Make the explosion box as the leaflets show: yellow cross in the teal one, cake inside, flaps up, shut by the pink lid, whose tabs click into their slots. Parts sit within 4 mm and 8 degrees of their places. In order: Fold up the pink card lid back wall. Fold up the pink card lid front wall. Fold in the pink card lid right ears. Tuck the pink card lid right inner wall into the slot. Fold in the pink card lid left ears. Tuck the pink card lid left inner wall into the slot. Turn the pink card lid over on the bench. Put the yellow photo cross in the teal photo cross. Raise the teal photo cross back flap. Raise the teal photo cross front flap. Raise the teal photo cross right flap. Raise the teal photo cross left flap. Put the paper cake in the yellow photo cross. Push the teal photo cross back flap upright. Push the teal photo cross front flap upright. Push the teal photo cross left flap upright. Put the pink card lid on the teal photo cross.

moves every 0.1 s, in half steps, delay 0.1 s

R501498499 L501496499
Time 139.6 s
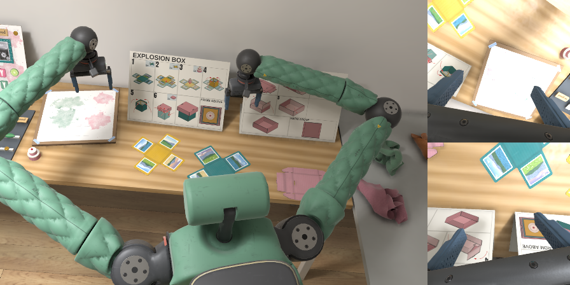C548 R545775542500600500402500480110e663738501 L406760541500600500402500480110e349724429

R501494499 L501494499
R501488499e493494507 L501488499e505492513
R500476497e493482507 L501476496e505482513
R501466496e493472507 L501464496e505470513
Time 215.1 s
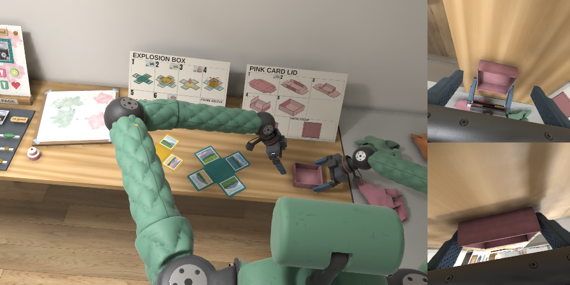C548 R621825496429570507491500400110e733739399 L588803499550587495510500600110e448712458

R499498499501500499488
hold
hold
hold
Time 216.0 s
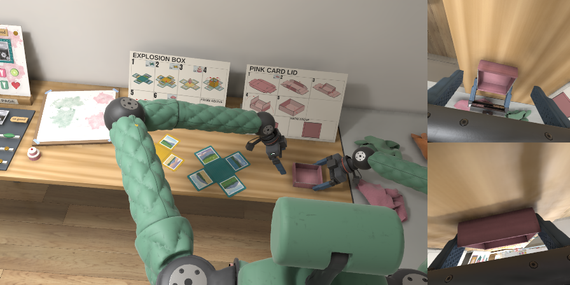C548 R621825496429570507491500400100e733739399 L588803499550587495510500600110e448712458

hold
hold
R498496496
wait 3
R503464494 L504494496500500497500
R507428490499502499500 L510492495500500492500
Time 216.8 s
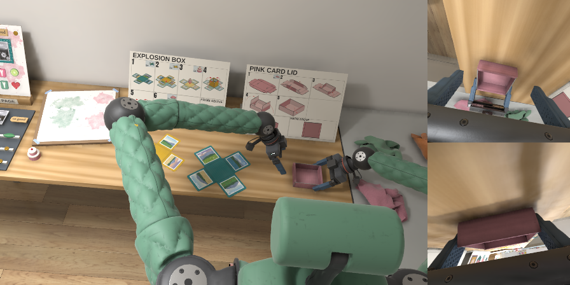C548 R621825495429570507491500400100e733739399 L588803499550587495510500600110e448712458

R511396485493508499500e516458485 L517486494499500489500
R510392482485516502500e515452487 L519484491499500486500
R513396485465534503500e514450488 L525482490499500483500
R515408487445554504500e508452494 L525484490499500480500
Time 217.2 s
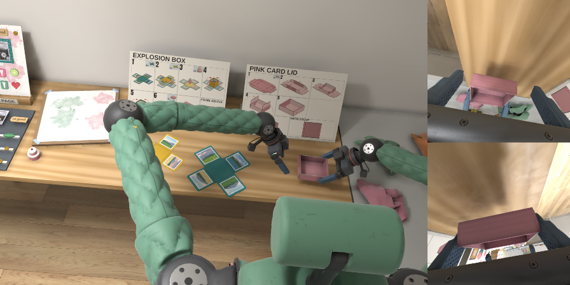C548 R623810494430571507487497401100e738730394 L590801498555584495510500600110e447715458

R514414488432566506500e508456491 L529480491498500479500
R512424489431568508500e505458494 L528478490498500479500
R512432489428572508500 L531478490499500477500
R511448491428572505500 L528480490499500480500
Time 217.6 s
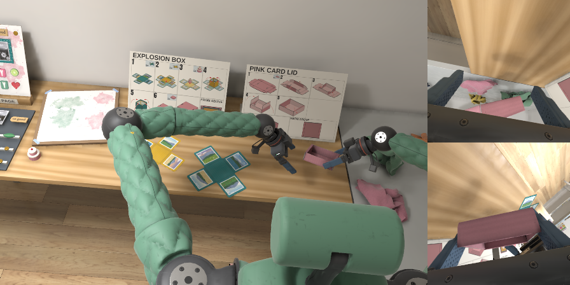C548 R626790491429571507448455428100e741719390 L597797496567574493510500600110e446722457

R504464496430570506500 L526476492499500480500
R498480496428572508500e491472516 L528478490498500479500e506550497
R497492497428572508500e490474518 L528480490499500477500
R497494497428572505500e490470518 L528478490499500477500
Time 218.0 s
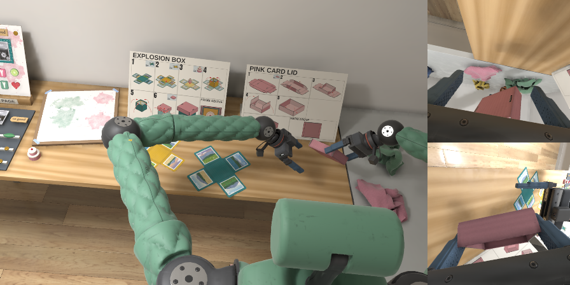C548 R628783490430571507429431482100e742713388 L602794495575565492510500600110e445730456

R498498496428570505500 L528478490499500480500
R499496499430570506500 L528474490499500480500
R499498499430572506500e488472519 L529478489499500480500
R499496499430572506500 L525480490499500480500
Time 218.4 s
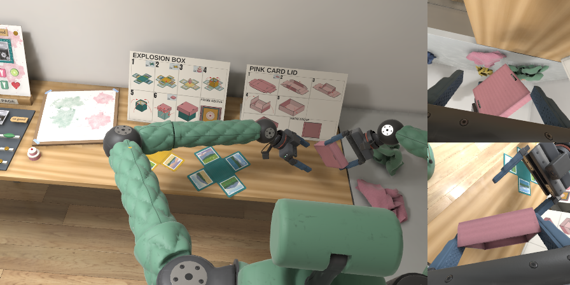C548 R628782490430571507446441560100e741707389 L609790493585552491510500599110e445740455

R497496497430572506500 L521480492498500482500
R497498497431568505500e491492516 L517486491498500485500
R497496497442556504500e495520514 L514486494499498489500
R500496497459542503500 L510488495500498492500
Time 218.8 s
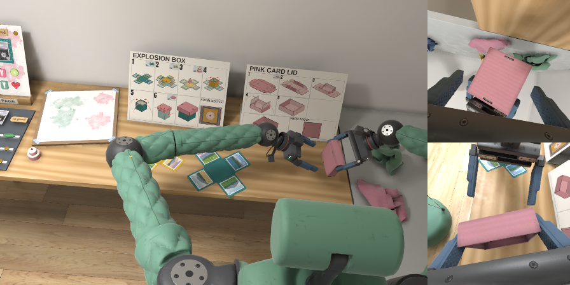C548 R628783490430571507490480597100e739701391 L614787492591541491510500599110e446750453

R500498497479524502500
hold
hold
R497496497500500500500
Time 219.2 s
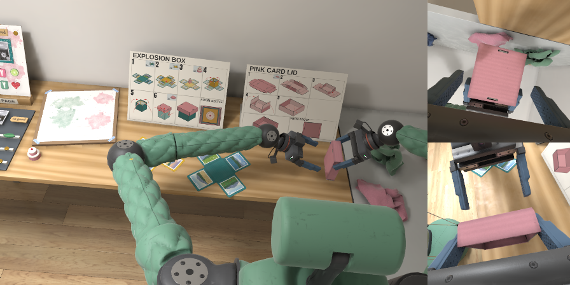C548 R628783490430571507510500600100e740703390 L616786491592537491509500600110e446752452

L503498497
L521504495
L541512494
L552518493e555522517
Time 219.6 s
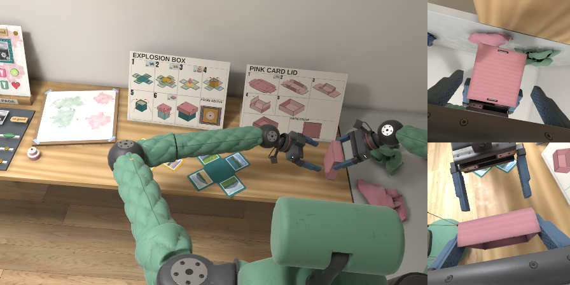C548 R628782490430571507510500600100e740703390 L617786491592537491509500600110e448752453

L554520495e557520517
L551518492e559520516
L542514492e552518512
L524508495e537518507
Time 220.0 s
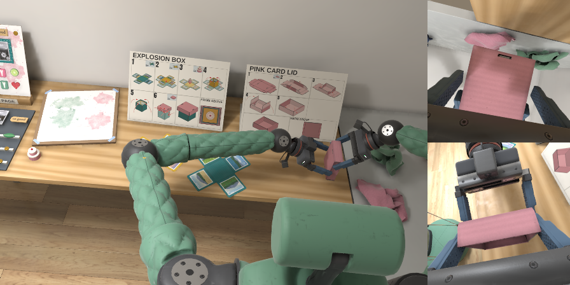C548 R628783490429570507510500600100e740703390 L628791490592537491510500600110e458754456

L508500497e520516502
Le511514499
L497496497500500500488
R499496499
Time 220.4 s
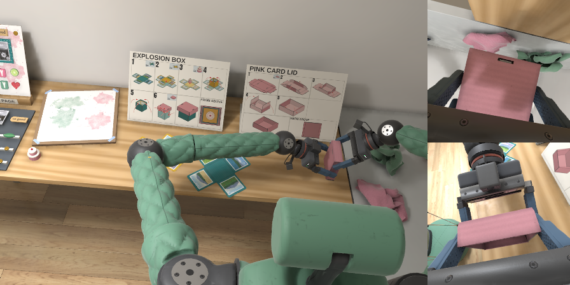C548 R628783490429571507510500600100e740703390 L632792490592537491509500600110e461755457

hold
hold
hold
L499496499501500499496
hold
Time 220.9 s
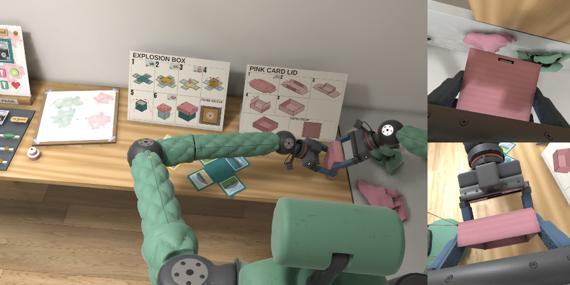C548 R628783490429570507510500600100e740703390 L632792490592538491510501600101e461754457

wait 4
L498496496
hold
R497496497499500499500
hold
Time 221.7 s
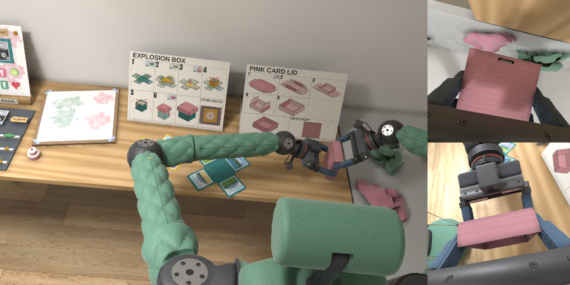C548 R628782490429571507509500600100e740703390 L632792490592537491509500600100e461755457

hold
R499498499500500500510
hold
hold
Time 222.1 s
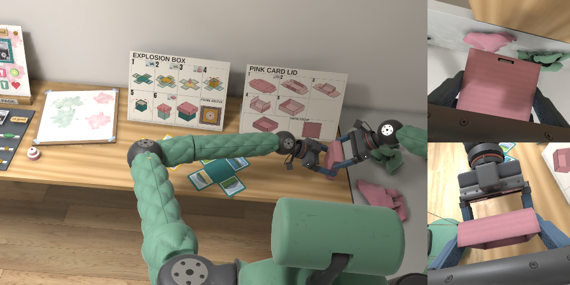C548 R628782490430571507510500600100e740703390 L632792490592537491509500600100e461755457

R497496497
R510482495
R534460493
R556440492507494501500
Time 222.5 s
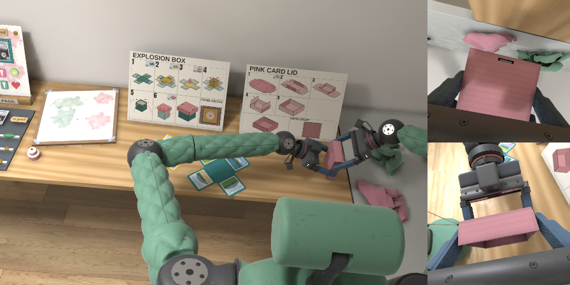C548 R630781490430571507510500600110e740703390 L632792490592537491510500600100e461755457

R568436491520480499500
R559452491537462495500e514510472 L493502499499500513500e515480511
R542474495555444493500e508516485 L478514504500498533500e517434523
R528492499568432494500e504524496 L465524509500496551500e523410529
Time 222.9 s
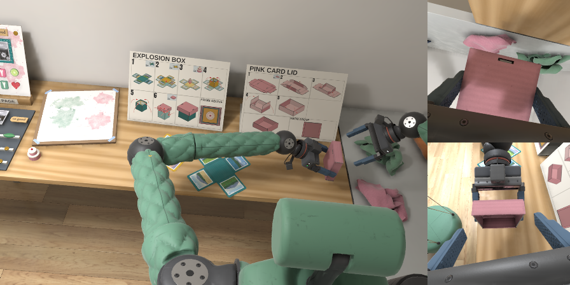C548 R642770488430571507491481598110e745704379 L631793490590542491509501600100e461753458

R524500497570428494500e503528497 L455534511499492567500e537412528
R525498496570428494500e504524496 L451534512499492572500
R525496493570428494500e503522497 L448532512498492574500
R522502490569426492500e500520503 L445530510498492574500
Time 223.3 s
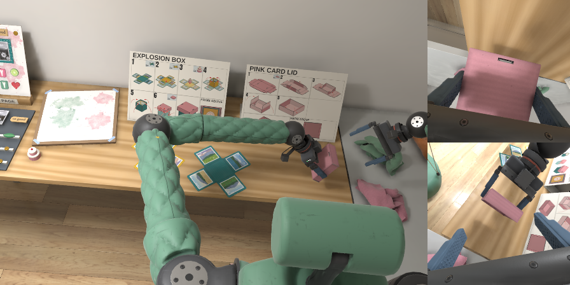C548 R648770488430571507447441561110e747708375 L622800493563577495503504600100e466733463

R516508488566422490500 L444528508499492575500
R508518483559420483500 L442526510499494575500
R500528479553416478500 L441526511498494577500
R493538475545416474500e481500545 L442524510498492574500e631456508
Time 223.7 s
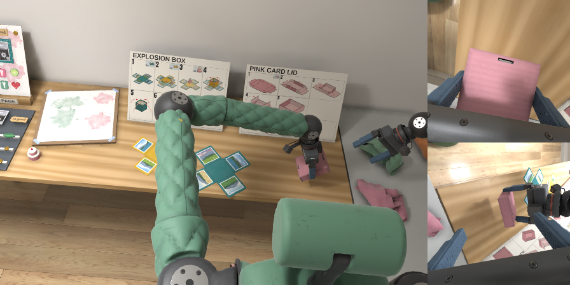C548 R651773485434575500425435494110e748712374 L611807495516599497495504600100e483712467

R490546472542414468500e478496551 L445522507499492572500e633470502
R489544471541414467500e478496551 L453522504499494561500e620490498
R487548469541412464500e478502548 L466532502499496545500
R489544474539416466500e479498543 L479538500498498526500
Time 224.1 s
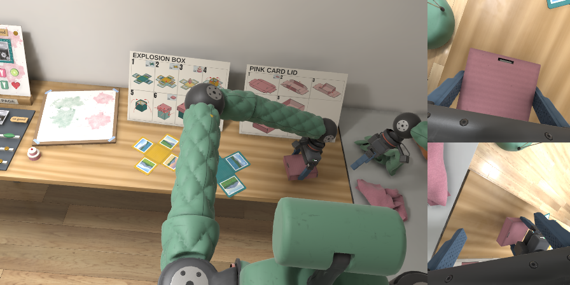C548 R650783480456589491437461433110e745711381 L601812498471596496489501599100e505703468

R487546475541416464500e482498535 L489546498499500513500
R491538481535428470500e484500529 L496544499
R491530483527442476500 L498546496
R494512492516464485500 L500526497500500500510
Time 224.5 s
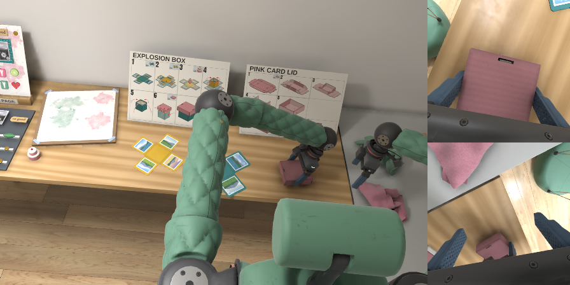C548 R648793476481598498479494402110e742711386 L599822498463593496489500599100e513708467

R495508493507484493500 L500518494
hold
R499498499500500500500
hold
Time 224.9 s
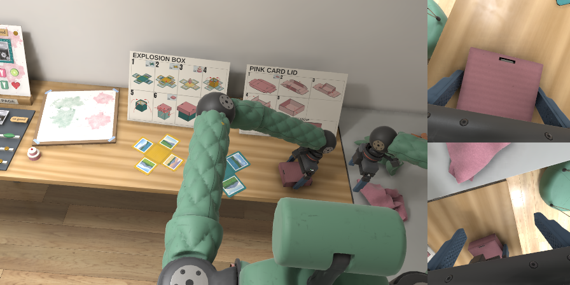C548 R648794475486599501490500400110e742711387 L599825498463593496489500599110e514711468

hold
hold
hold
L499464499
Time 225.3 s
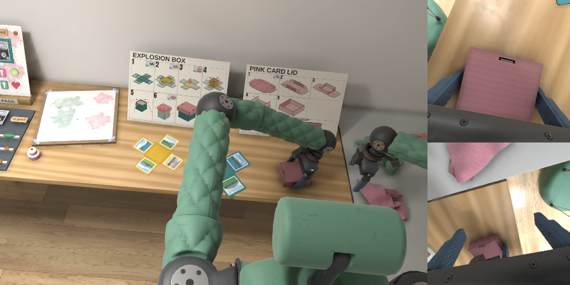C548 R648794475486599501490500400110e742711387 L599825498463593496488500599110e514711468

R499496499 L496432499500500500490
L480414501501496499500e477458498
L455420499503492497500e457456499
L415446504503486494500e418466498
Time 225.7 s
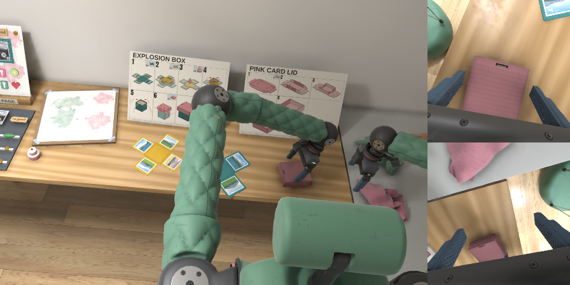C548 R648794475486599501490500400110e742711387 L597813498463593496487499599100e510704467

R492496500 L379472506504480493500e387484497
R466502507501494499500 L357494508505476491500e372494492
R434506519500488497500 L357498508507476490500e373494485
R401510529501482496500 L356498510507476490500e371496478
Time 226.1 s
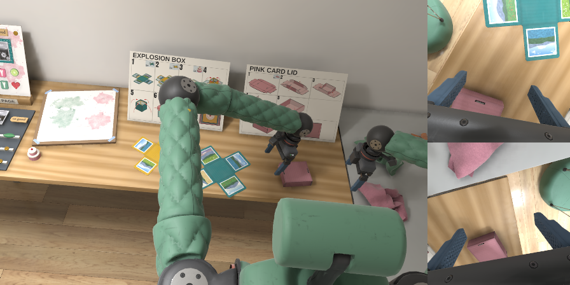C548 R644795477486599501493500400110e741711389 L573808500469595494473497596100e487696466

R379514536501480496500 L355500509505474491500e370504471
R369512538501478496500 L357498508505474491500e375504465
R367512539501476496500 L356496507505476491500e376504458
R369512538503476494500 L359496507505476491500e379508452
